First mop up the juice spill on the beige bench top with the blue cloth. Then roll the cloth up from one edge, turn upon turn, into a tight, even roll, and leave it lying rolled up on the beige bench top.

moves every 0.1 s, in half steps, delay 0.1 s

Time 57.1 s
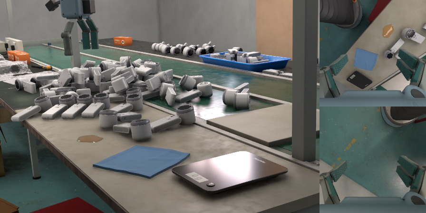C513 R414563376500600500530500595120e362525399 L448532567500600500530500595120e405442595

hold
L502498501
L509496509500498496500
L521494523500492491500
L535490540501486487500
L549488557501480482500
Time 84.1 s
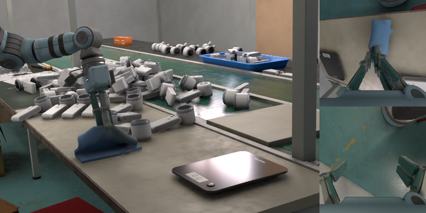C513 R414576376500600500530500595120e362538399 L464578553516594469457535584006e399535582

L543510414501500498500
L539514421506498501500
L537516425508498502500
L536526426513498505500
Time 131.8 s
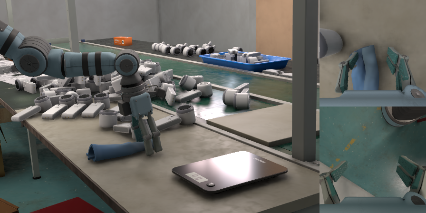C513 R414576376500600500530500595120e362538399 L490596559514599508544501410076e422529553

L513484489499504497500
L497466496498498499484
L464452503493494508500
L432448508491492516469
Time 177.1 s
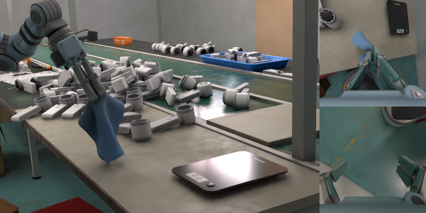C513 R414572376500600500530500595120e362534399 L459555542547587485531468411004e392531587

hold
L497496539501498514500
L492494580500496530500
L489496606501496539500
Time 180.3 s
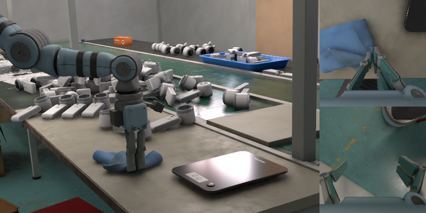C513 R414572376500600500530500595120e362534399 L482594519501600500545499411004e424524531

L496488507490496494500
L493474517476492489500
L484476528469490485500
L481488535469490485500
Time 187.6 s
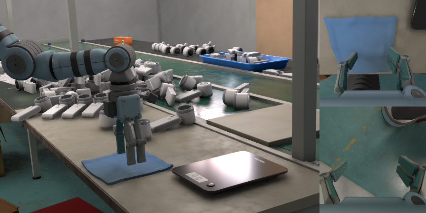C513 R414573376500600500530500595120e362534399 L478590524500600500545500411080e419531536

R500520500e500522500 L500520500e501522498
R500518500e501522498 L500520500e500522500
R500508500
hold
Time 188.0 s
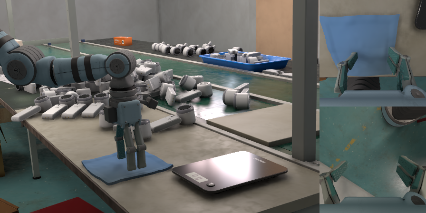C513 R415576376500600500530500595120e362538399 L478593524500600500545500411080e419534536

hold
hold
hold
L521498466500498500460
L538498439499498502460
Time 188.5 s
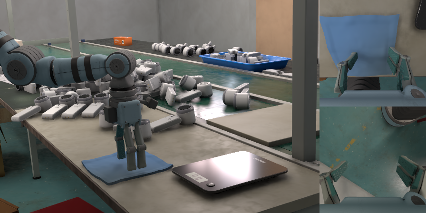C513 R414576376500600500530500595120e362538399 L478593524500600500545500411080e420532534

L532506447500500500461
L513516477501502498465
L501516498
L498508508498500499491
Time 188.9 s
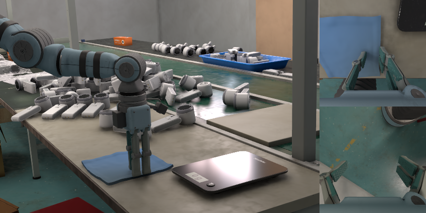C513 R414576376500600500530500595120e362538399 L483595515500600500545500411028e427523528

L497504510
L498504508500500500490
L497504505502500501491
L497504505500500500494
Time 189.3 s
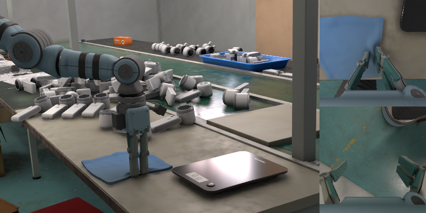C513 R414576376500600500530500595120e362538399 L483595517500600500546500411009e426524529

L496504507500500500495
L495504509
L495502509
L496496507
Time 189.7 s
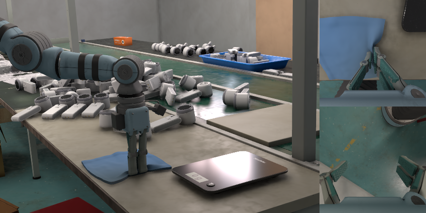C513 R414576376500600500530500595120e362538399 L482595517500600500546500411004e425526530

L496482511490498497490
L492466518482498492500
L484456528476500489500
L480454537476502489500
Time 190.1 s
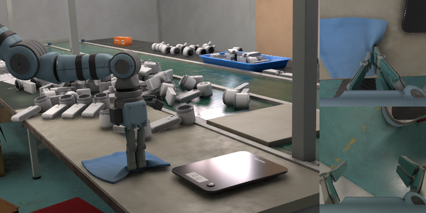C513 R415576376500600500530500595120e362538399 L481589521506599490546488412004e418535538

L485472526484502496500
L494490510
hold
hold
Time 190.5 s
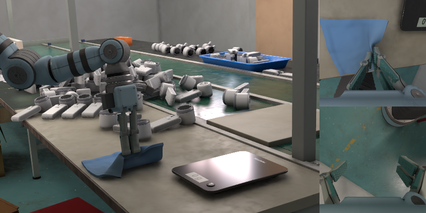C513 R414576376500600500530500595120e362538399 L479586524508598483545481413004e416537545

hold
L497498501499500497500
hold
L500500500
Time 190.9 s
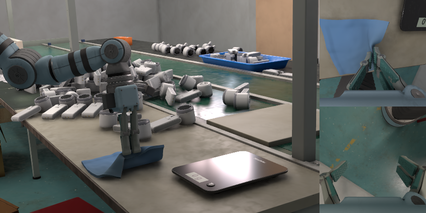C513 R414576376500600500530500595120e362538399 L479586524509598483545481413004e415538545

hold
hold
hold
L488490525492500498500
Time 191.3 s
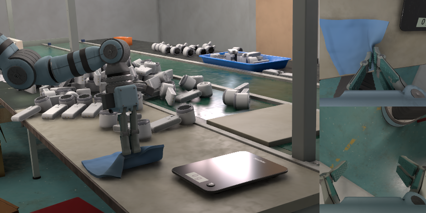C513 R414576376500600500530500595120e362538399 L479586524509598483545481413004e415538545

L476482548485500494500
L467482564483500493500
L464490569485500494500
L464496569487500495500
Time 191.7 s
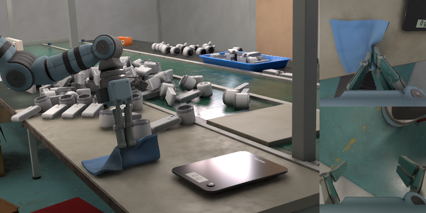C513 R414576376500600500530500595120e362538399 L473582535514596474544471415004e408540562

L464500569489502496500
L464502569
L466504566
L478502543
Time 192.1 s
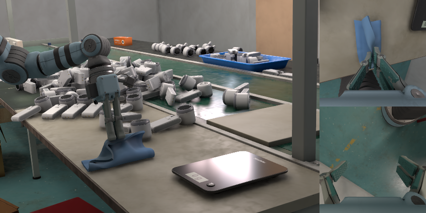C513 R414576376500600500530500595120e362538399 L467582548516594470543466416004e399537580

L490500517499500502500
hold
hold
hold
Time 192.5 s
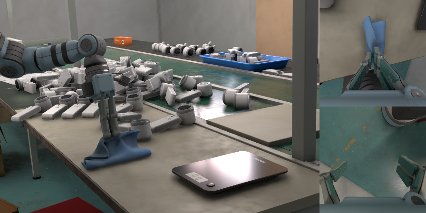C513 R414576376500600500530500595120e362538399 L465583551515594469543466417004e398536582

L487500527509500505500
L474502554520500509500
L468504567527500513500
L465506567531500517500
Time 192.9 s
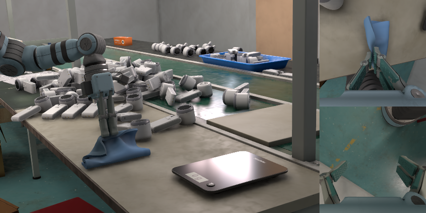C513 R414576376500600500530500595120e362538399 L462583558512597478544475414004e397534585

L467510564531500517500
L469512560532500516500
L471518557534500517500
L472524555534500517500
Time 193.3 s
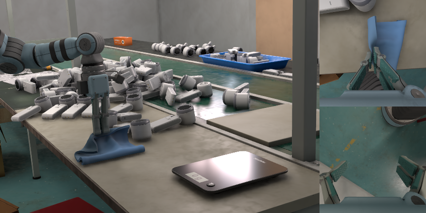C513 R414576376500600500530500595120e362538399 L454586573499600502546502411004e396534585

L476528548531500515500
L479528541529500514500
L483526531525500512500
L486522522522500510500
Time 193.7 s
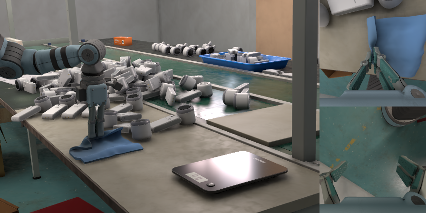C513 R414576376500600500530500595120e362538399 L450591580490598518545521413003e397538580

L491514511515500506500
hold
hold
hold
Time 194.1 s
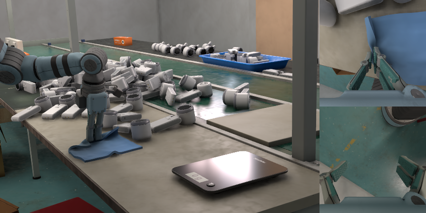C513 R414576376500600500530500595120e362538399 L449593582487596526544529415003e397540577

L505500496512502507500
L509498489524504514500
L512496479532506516500
L512496475533506514500
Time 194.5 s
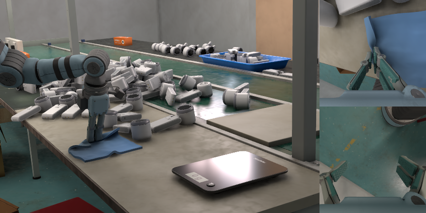C513 R414576376500600500530500595120e362538399 L450593581481591538540543419003e402542567

L512496475532506513500
L513496477528506511500
L513498480526506510500
L512498479525506509500
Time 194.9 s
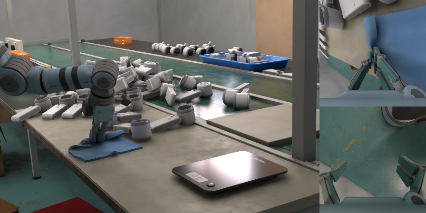C513 R414576376500600500530500595120e362538399 L453592577475581554533559427003e408543552

L508498486515504506500
L504498493
hold
hold
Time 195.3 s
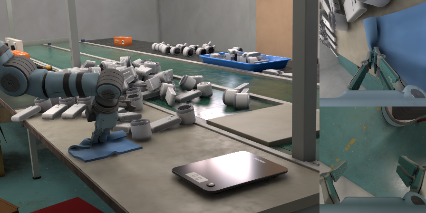C513 R414576376500600500530500595120e362538399 L454592574474575561529567431003e410542547

hold
hold
L500496500503500499510
L499492502501500498516
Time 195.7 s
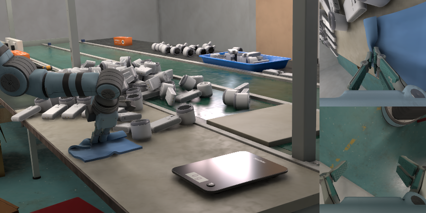C513 R414576376500600500530500595120e362538399 L454592574474575561529567431004e410542547

L499488502500500496500
L500488500498500495504
L500486496498500492500
L502484492497500489500
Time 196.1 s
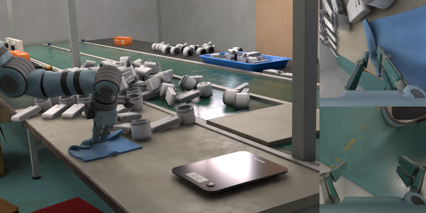C513 R414576376500600500530500595120e362538399 L454590574476576561532565431023e408543549

L501488494499500490500
hold
L499500502500500500500
hold
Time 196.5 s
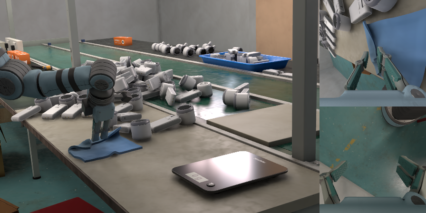C513 R414576376500600500530500595120e362538399 L454588573480577560535563430023e406545550

R500498500 L500500500
R500490500e500490500 L500490500e501490498
R500474500e500474500 L500474500e500474500
R500462500e500462500 L500462500e500460500
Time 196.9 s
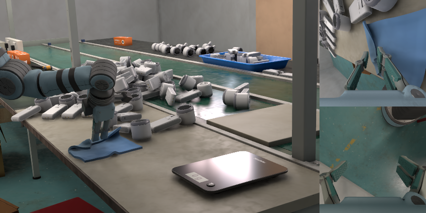C513 R414574376500600500530500595120e362536399 L454587574480577560535563430023e406542550

R500464500e500462500 L500464500e500462500
R500476500e500474500 L498476499e500474500
R500492500
L500500500
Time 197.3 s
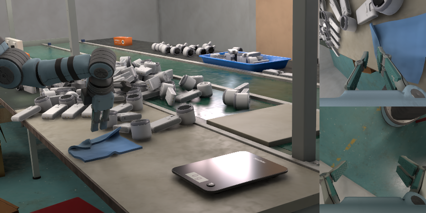C513 R414568376500600500530500595120e362530399 L454580573480578560535563430023e406537550

hold
hold
hold
L498504499488500489503
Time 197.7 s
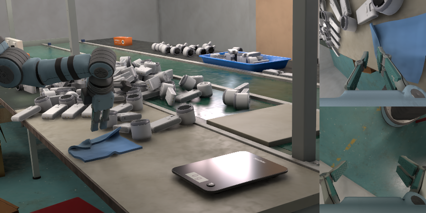C513 R415568376500600500530500595120e362530399 L454581573480577560535563430023e406537550

L499510497478502478507
L496510503470504476500
L495510509466504479504
L489508512463502484500
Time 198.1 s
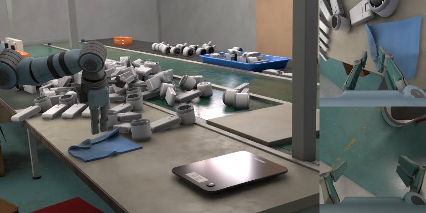C513 R415568376500600500530500595120e362530399 L454583574494589545541543420035e399539562

L484506512461502488504
L482504508462500490500
L481504505459498491503
L481504501459498491500
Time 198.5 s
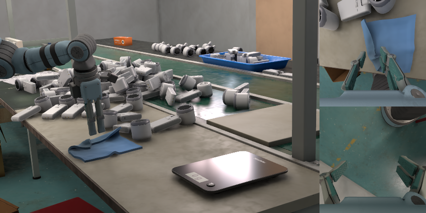C513 R415568376500600500530500595120e362530399 L450584575503598520543517411042e391532581

L482504499459498491504
L480506498459498491500
L483506497461498492500
L489502499473498494500
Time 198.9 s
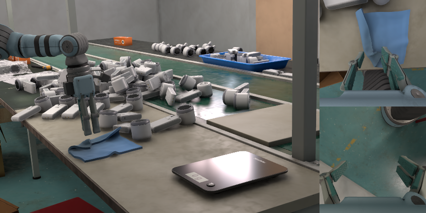C513 R414568376500600500530500595120e362530399 L447585575509599494544490411046e385520597

hold
hold
hold
L500500500496458507500
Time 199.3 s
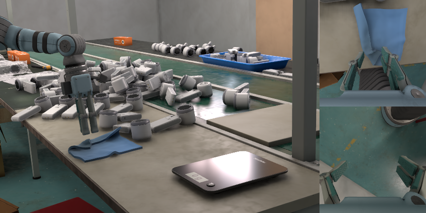C513 R415568376500600500530500595120e362530399 L446585575510599488547485413046e384518599

L500500500491416511500
L500500500489394512500
L500500500489396512500
L500500500490392513500
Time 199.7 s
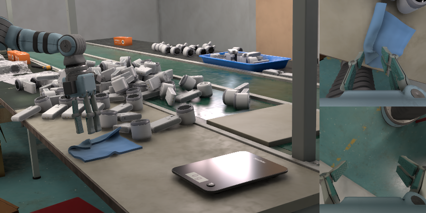C513 R415568376500600500530500595120e362530399 L446585575510599488594487469046e384518599

L501500498493400512496
L507502492499430513500
L512506486505460516492
L519508483508478518500
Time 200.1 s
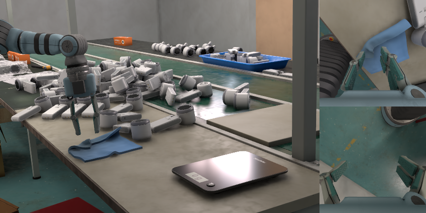C513 R414568376500600500530500595120e362530399 L448586573504600492599497513038e386523594

L521508479508482518496
L519508478509482521500
L516510479510484519500
L510522487507490513500
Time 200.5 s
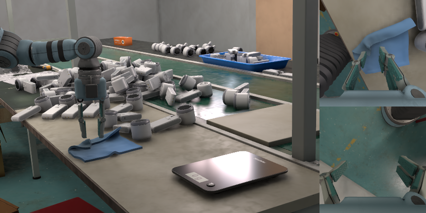C513 R415568376500600500530500595120e362530399 L451588570492600496597508524034e396530581

L503536495
L500534500
L498524499501502498511
L496510500502500497500
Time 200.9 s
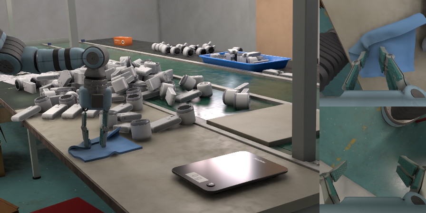C513 R415568376500600500530500595120e362530399 L452594569490599497596510526035e398532576

L490504497501498494521
L486502497
L486502497500498496500
L492502498
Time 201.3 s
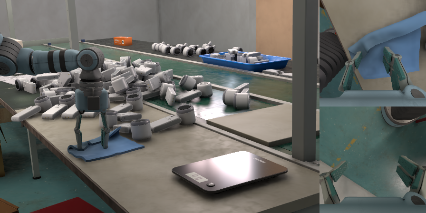C513 R414568376500600500530500595120e362530399 L450594568494600498596507527056e394533578

hold
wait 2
L492502498500498500510
L489504496501496498521
L487504495501494498500
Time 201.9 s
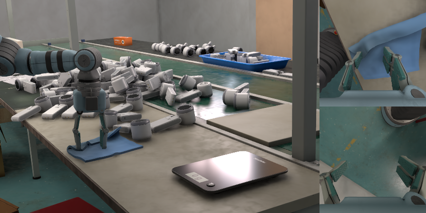C513 R415568376500600500530500595120e362530399 L448595568494600498596506528064e392534579

L487504495
L492502498500498500500
L497502498
hold
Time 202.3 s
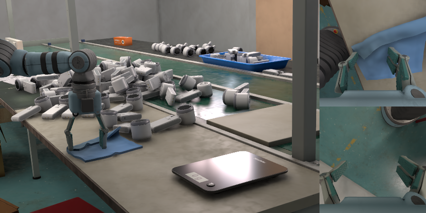C513 R415568376500600500530500595120e362530399 L446595567495600499595505531077e390534579

hold
R500498500 L500500500
R500490500e500490500 L500490500e500490500
R500474500e500474500 L500474500e500474500
R500462500e500462500 L500462500e500460500
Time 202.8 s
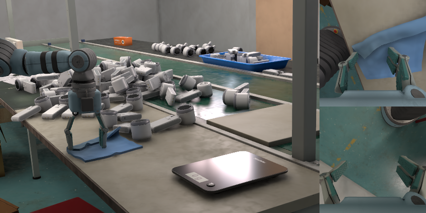C513 R415565376500600500530500595120e362528399 L447592567495600499595505531077e390532579

R498464499e499462502 L500464500e498462499
R497476501e499474502 L498478499e498474499
hold
R500500500 L500500500
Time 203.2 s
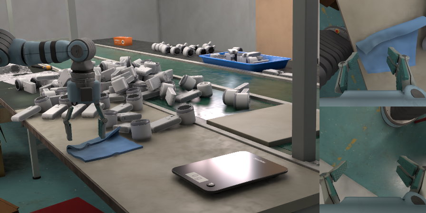C513 R414561376500600500530500595120e362522399 L446588567495600498595505530077e390526579

hold
hold
hold
L499498502502452501500
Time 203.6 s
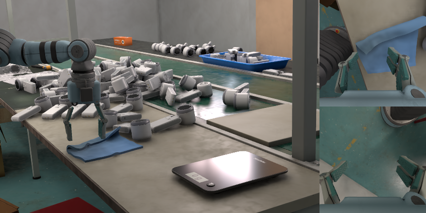C513 R414561376500600500530500595120e362523399 L446588567495600498594505533077e390527579

L500498500504406500500
L500500500506386501500
L500500500506382501500
L500500500505382503500
